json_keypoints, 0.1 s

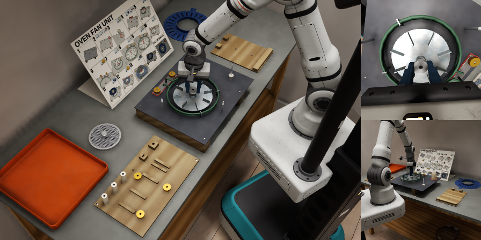R 401 281 114, 0 0 -100, 59 81 0, 29. Base. Camera -401 826 1170, 52 -32 -79, -52 -85 0
{"arm": {"points": [400.5, 280.9, 234.4, 386.6, 261.1, 114.3, 415.2, 300.6, 114.4]}, "base": [0.0, 0.0, 0.000]}

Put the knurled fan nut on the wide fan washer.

{"arm": {"points": [400.6, 281.0, 229.2, 389.6, 265.3, 109.1, 412.4, 296.6, 109.2]}, "base": [-0.1, 0.0, 0.001]}
